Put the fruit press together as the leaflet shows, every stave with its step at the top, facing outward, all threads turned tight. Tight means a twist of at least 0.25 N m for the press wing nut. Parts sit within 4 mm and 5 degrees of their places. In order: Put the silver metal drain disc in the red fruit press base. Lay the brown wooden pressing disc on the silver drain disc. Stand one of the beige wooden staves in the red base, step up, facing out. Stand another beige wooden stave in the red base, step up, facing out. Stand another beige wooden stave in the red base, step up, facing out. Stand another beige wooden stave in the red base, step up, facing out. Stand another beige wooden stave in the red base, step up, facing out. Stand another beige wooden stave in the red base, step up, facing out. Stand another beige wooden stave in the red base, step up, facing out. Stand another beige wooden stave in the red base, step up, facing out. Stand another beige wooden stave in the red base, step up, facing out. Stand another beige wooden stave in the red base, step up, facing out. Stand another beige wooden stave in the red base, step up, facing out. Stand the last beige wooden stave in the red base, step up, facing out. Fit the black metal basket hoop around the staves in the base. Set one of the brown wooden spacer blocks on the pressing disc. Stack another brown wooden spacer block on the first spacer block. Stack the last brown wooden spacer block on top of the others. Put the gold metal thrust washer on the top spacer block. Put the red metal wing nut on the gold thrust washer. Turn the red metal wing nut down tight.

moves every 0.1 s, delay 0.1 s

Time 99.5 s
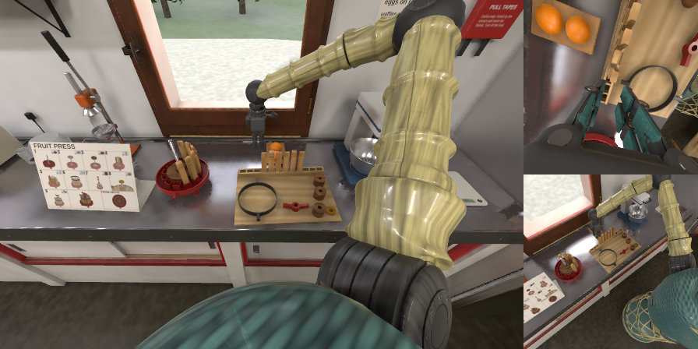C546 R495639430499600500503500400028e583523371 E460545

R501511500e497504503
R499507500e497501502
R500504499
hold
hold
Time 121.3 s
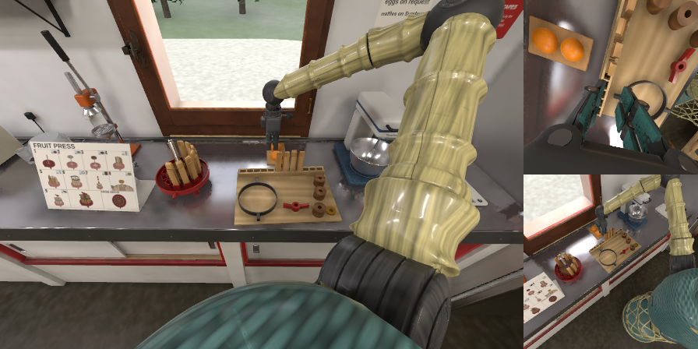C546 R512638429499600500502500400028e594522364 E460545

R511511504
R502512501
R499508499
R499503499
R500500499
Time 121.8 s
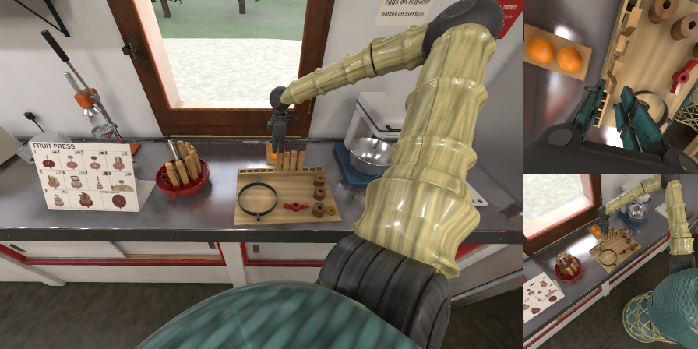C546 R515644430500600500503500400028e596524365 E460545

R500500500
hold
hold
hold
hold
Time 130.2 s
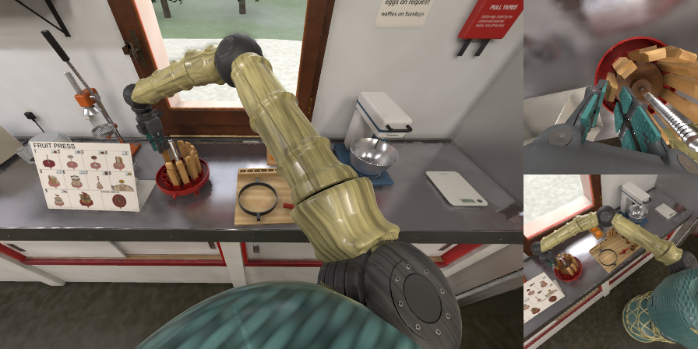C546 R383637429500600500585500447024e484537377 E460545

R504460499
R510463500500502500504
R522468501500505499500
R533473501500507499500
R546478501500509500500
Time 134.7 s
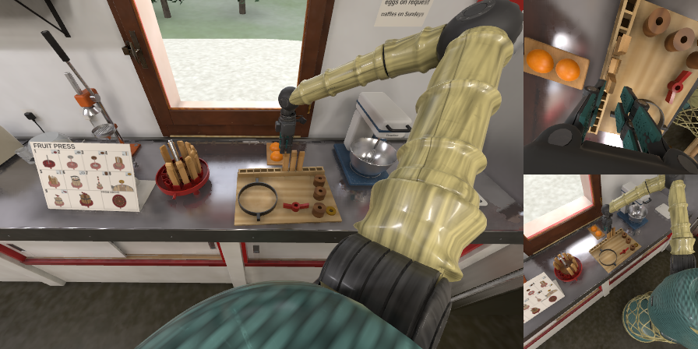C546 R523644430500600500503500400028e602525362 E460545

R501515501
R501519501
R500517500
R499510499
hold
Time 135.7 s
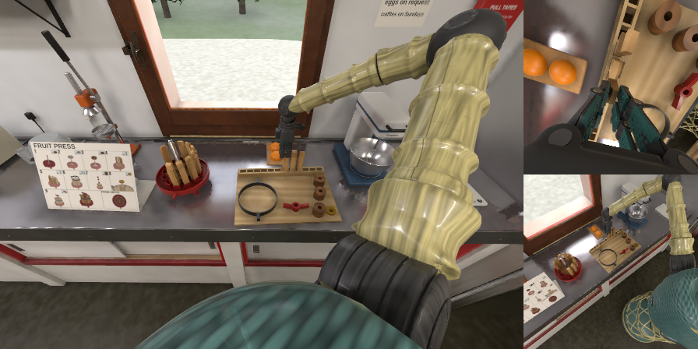C546 R524652431500600500502500400011e600528364 E460545

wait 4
R500500500
hold
hold
R500491499
R500481499
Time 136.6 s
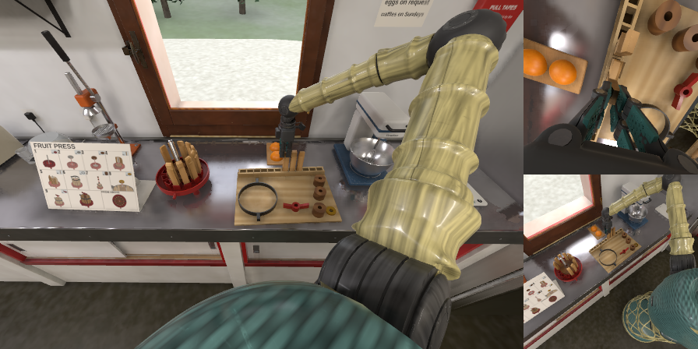C546 R524652431500600500502500400011e601528364 E460545

R499469499
R496461500500499500500
R485461501500496499500e493482494
R473466502500493499500e482482501
R458472504500488499500e472486510
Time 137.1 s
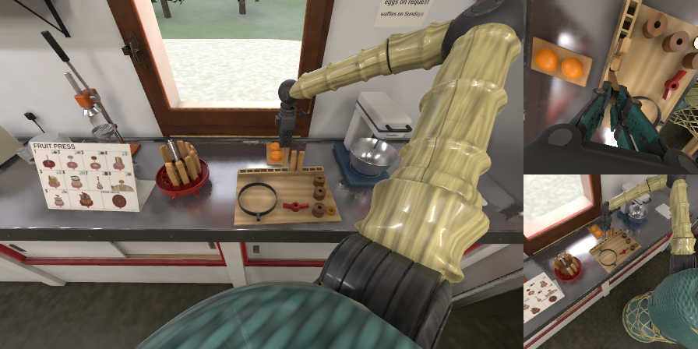C546 R519634431500600500507500400011e598520361 E460545

R447476505500484500500e463488515
R442479505500483500500
R441479506500483501500
R442478506500483501500
R442478506500483501500
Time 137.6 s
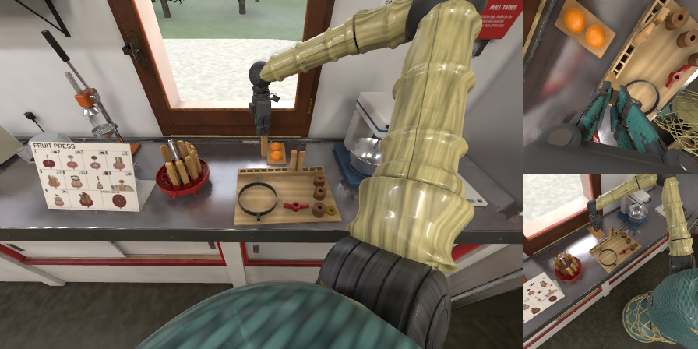C546 R491621435501600500536500407011e576514369 E460545

R442478506500483501500
R441478506500483501500e453494509
R442479506501483500500
R442478505501483500500
R442478505500483501500
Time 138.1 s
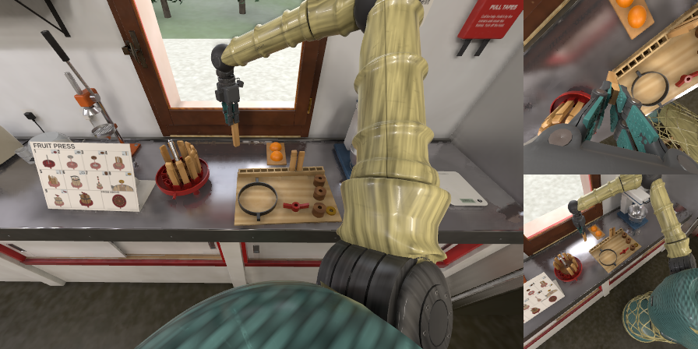C546 R462610439501600500562499421011e554512374 E460545

R442478506500483501500
R442479506501483500500
R442480503501483500500
R443482498501483500500e451504499
R445484492500483501500e453503496
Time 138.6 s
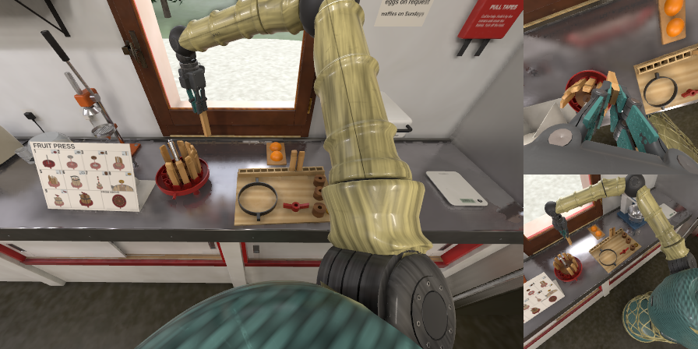C546 R427598442501600500586499449011e522515377 E460545

R446486485500483501500
R448489479501484500500
R449493472501484500500
R451496467500484500500
R455501466500486500500e468502490
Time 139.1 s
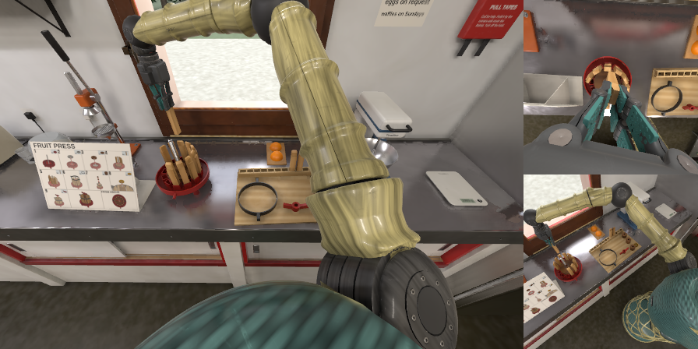C546 R398592431501600500598499478011e499517373 E460545

R460506469500487501500e471502491
R470515477500490501500
R482524486500494501500
R492533494
R498540498
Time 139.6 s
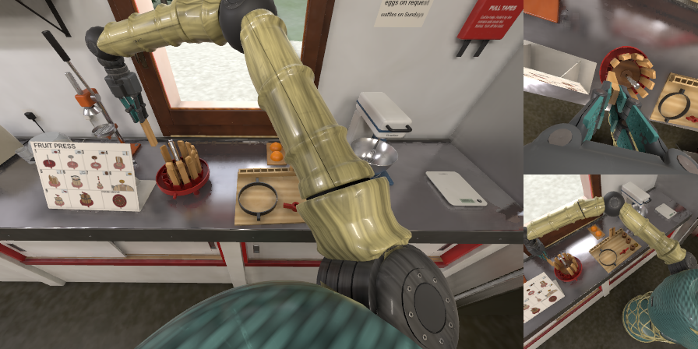C546 R381600419500600500600500497011e489522372 E460545

R500543499500500500500
R500544499e495516506
R500543499e494516505
R500540499e495517505
R500529500e497513504
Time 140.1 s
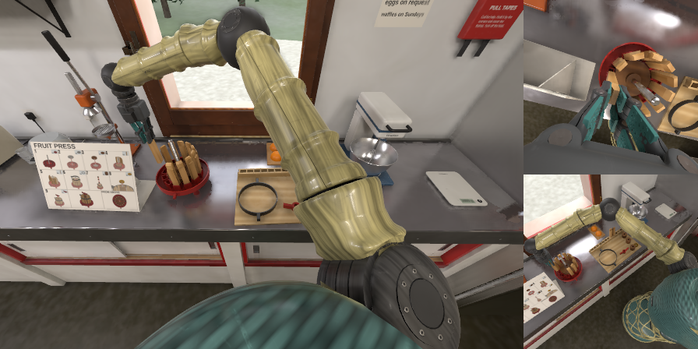C546 R380624419500600500600500497011e486531376 E460545

R500517500e498508503
R500508499e499503501
R501504499
R500502499
hold
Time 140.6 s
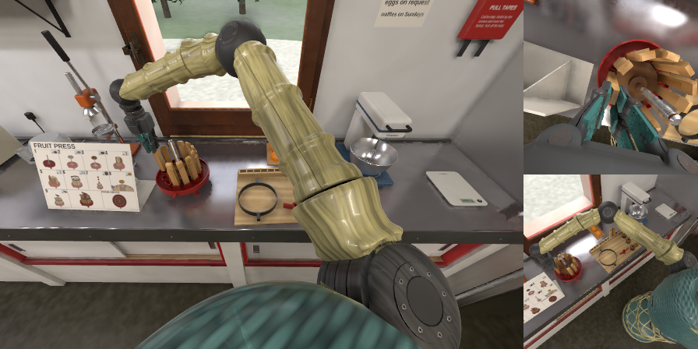C546 R381632419500600500600500497011e485534376 E460545

hold
hold
hold
R500504500
R501509500
R500513500
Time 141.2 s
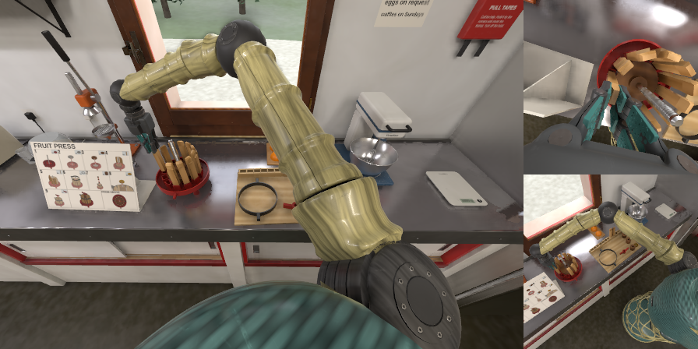C546 R380633419500600500600500497011e485535377 E460545

R500515500
R500516499
R500515499
R500510500
hold
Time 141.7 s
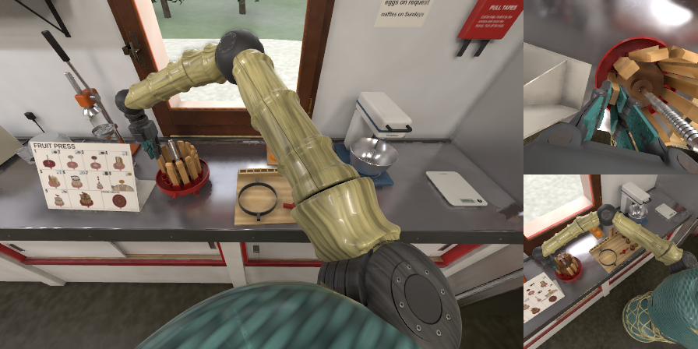C546 R381642419500600500600500497011e484539378 E460545

hold
R500501499500499500513
hold
hold
hold
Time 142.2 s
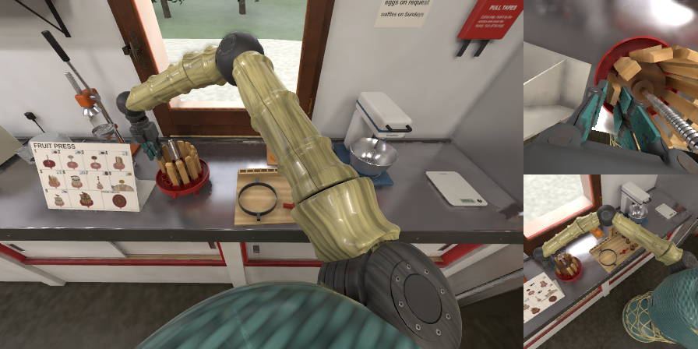C546 R381642419500600500600500498024e484539378 E460545

R500498500
R499491500
R499482500
R500470499
R501462499500501500500e505480494
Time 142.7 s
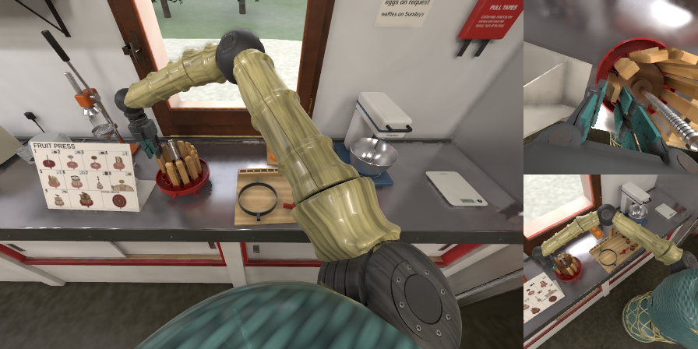C546 R381637419500600500600500498024e486536377 E460545

R504460500500502500500e507478494
R509463500500503500504e512479496
R520468502500506500500
R533473504500509499500
R546479505500512500500
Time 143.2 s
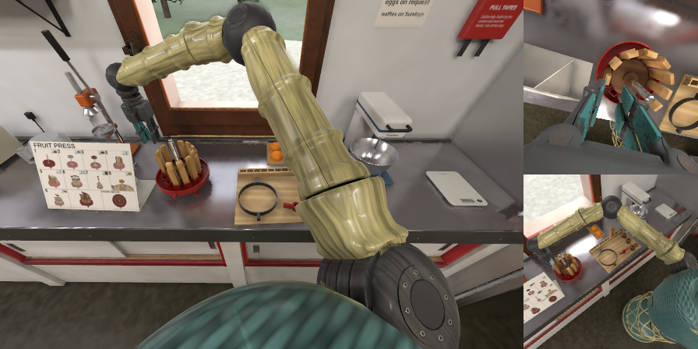C546 R385618419500600501600500492028e492525375 E460545

R554484505499515500500
R558487506499517500500e550478501
R558489506500517500500e549478498
R557493505500516499500
R558497505499516499500
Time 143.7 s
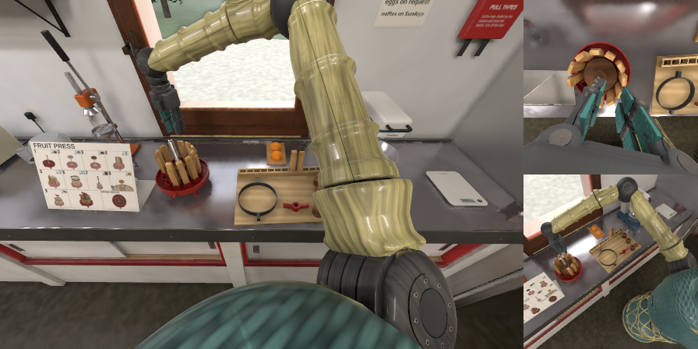C546 R417609422499600501592501462028e524512375 E460545

R558502506499517499500
R558507507500517499500e545494496
R557511506500516500500e544496495
R557514505499516500500e544499496
R557515505500517499500e542502496
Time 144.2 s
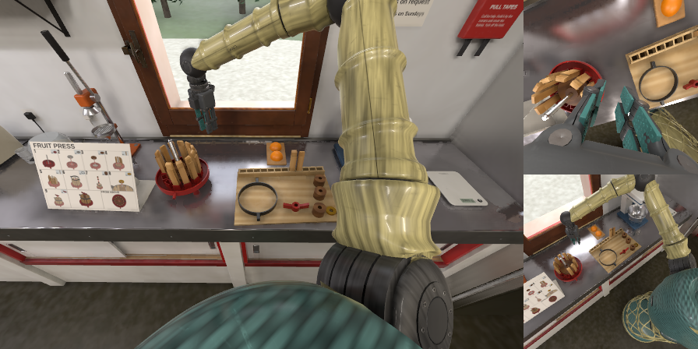C546 R446611425499600501578501437028e545509373 E460545

R557516505500517499500e542504495
R556517505500516499500e542505493
R556517506500516499500e541506492
R557516505500516499500e541507491
R556516505500516500500e540508490
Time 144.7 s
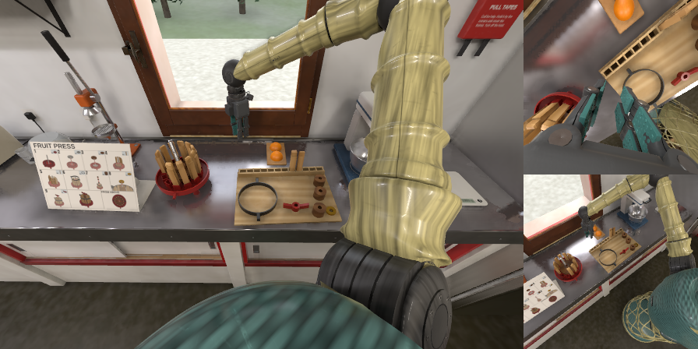C546 R481622428500600500552500414028e575512369 E460545

R556516505500516500500
R557516505500516499500
R557516506500517499500
R556516505500517499500e534509486
R555515505500516499500
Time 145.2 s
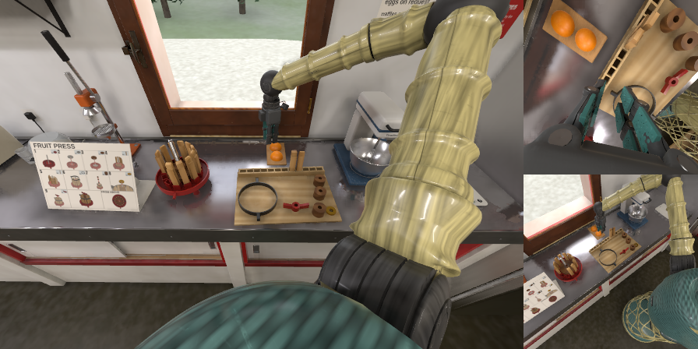C546 R512631430499600500522500403028e597519361 E460545

R551514505500514499500
R537515503500510499500
R522515502500506499500
R509514501500503498500
R501511500
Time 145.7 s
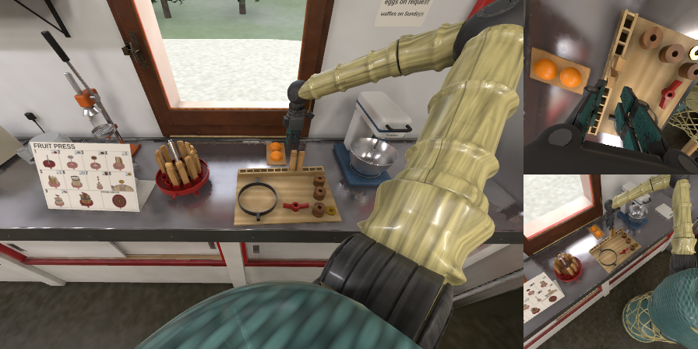C546 R532641432499600500503500400028e606524357 E460545

R499507499
R499503498
hold
R498499499
hold
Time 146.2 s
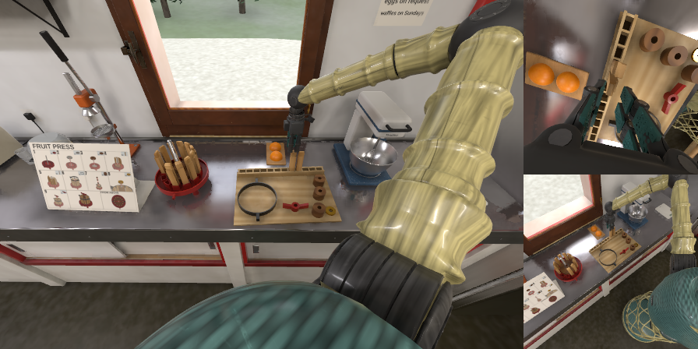C546 R532644432500600500503500400028e605524358 E460545

hold
hold
hold
R501501500
hold
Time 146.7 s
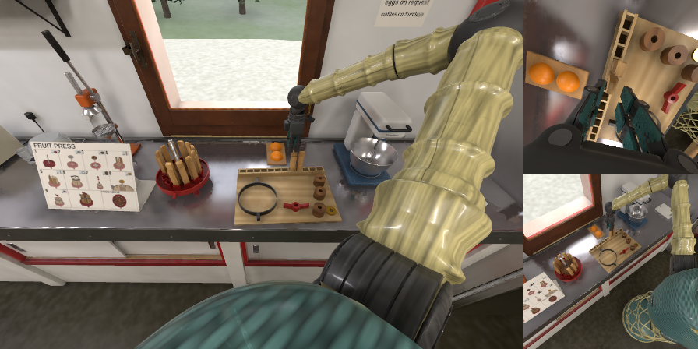C546 R533644432500600500503500400028e606525358 E460545

R499503499
R499510499
R499516500
R500519500
R501514500
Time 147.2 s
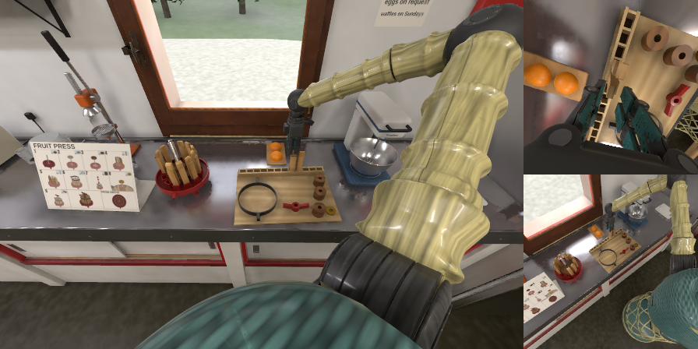C546 R533649433500600500503500400028e605528361 E460545

R501506500
hold
hold
R498499498501500500472
hold
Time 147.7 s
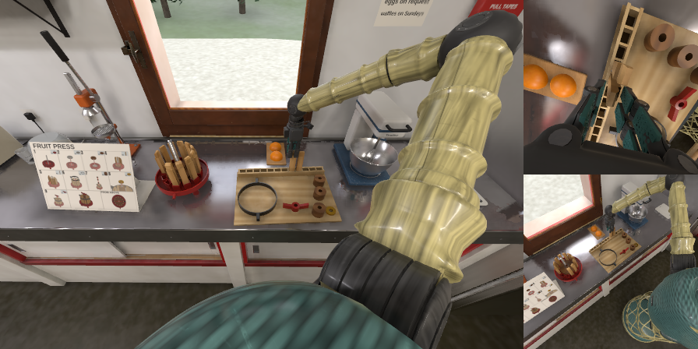C546 R533652432500600500503500400028e604529361 E460545

hold
hold
hold
hold
hold
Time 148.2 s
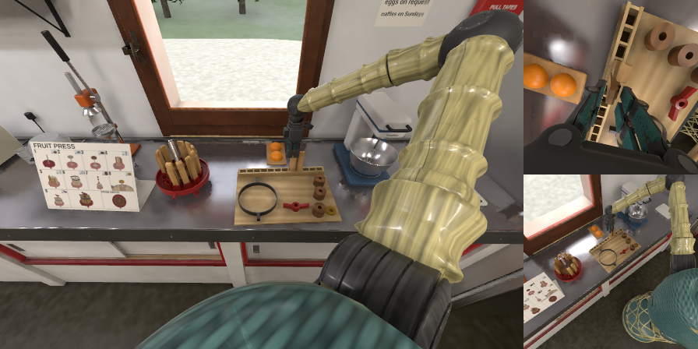C546 R533652433500600501503501400012e605529361 E460545

hold
hold
R500500500500500500500
hold
hold
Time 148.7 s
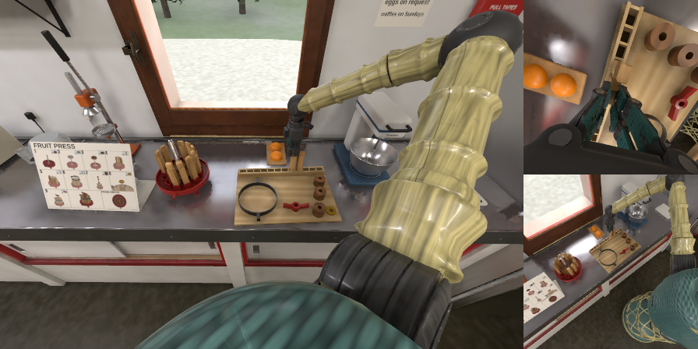C546 R533652433500600500502500400011e605529361 E460545

R499491499
R499481499
R499469499e501484491
R496461498
R487461496500502499500
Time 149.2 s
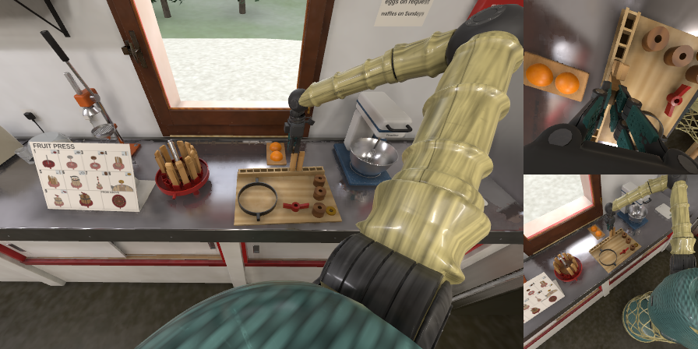C546 R533643432499600500503500400011e606523357 E460545

R476466494500503499500
R461471492500504500500
R449475489500505500500
R444476487500506500500e463478508
R443476488500507501500e461478507
